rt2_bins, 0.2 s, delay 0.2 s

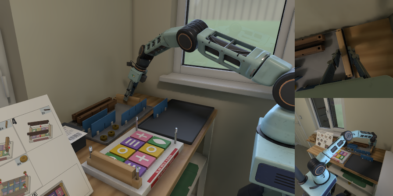R 761 -251 834, 40 2 -92, 5 -100 0, 31. Base. Camera 128 668 1237, 45 -82 -35, -87 -49 2

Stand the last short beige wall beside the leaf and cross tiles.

0 128 128 128 128 128 128 235 128 128 128
